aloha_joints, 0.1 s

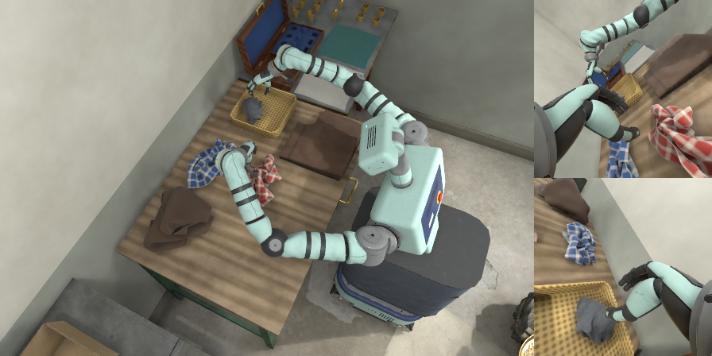R joints 107 53 -44 55 110 -83 10, 771 -196 971, 14 10 -98, 78 60 17, 43, tips 12 11 104, 18 67 105, 3 67 106. L joints 105 54 -41 70 142 -100 -5, 645 106 991, 3 -18 -98, -16 97 -18, 35, tips 13 -15 105, 18 -63 106, 4 -63 106. Torso joints 76. Base. Camera 200 730 2148, 27 -43 -86, -89 -45 -5
[1.836, 0.937, -0.716, 1.222, 2.482, -1.742, -0.095, 0.44, 0.013, -0.015, 0.105, 0.018, -0.063, 0.106, 0.004, -0.063, 0.106, 1.862, 0.921, -0.770, 0.951, 1.921, -1.447, 0.172, 0.54, 0.012, 0.011, 0.104, 0.018, 0.067, 0.105, 0.003, 0.067, 0.106, 0.076, 0.000, 0.000, 0.000]

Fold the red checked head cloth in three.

[1.832, 0.968, -0.719, 1.228, 2.519, -1.788, -0.092, 0.44, 0.013, -0.015, 0.105, 0.018, -0.063, 0.105, 0.004, -0.063, 0.106, 1.879, 0.901, -0.761, 0.963, 2.002, -1.540, 0.143, 0.45, 0.012, 0.015, 0.104, 0.018, 0.064, 0.105, 0.003, 0.064, 0.105, 0.076, 0.000, 0.000, 0.000]
